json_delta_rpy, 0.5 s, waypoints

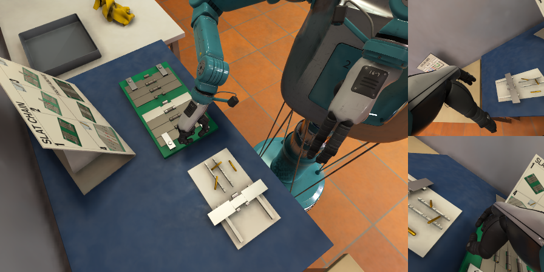R 355 -344 52, 5 19 -98, 89 -45 -4, 9, tips 18 30 106, 18 64 107, 6 44 74. L 341 -58 322, 0 0 -100, -100 0 0, 96, tips 15 12 123, 21 -106 124, 4 -106 125. Base. Camera 644 -133 702, -42 -26 -87, -50 87 -2

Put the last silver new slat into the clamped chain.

{"right": {"position": {"x": 37.2, "y": 73.6, "z": -0.3}, "rotation": {"roll": -0.6, "pitch": -1.9, "yaw": 35.9}, "thumb": {"thumb_x": 0.0, "thumb_y": -0.2, "thumb_z": -0.1}, "index": {"index_x": 0.0, "index_y": 0.1, "index_z": -0.1}, "middle": {"middle_x": -0.1, "middle_y": 0.2, "middle_z": -0.5}}, "left": {"position": {"x": 0.0, "y": 0.1, "z": -0.3}}}
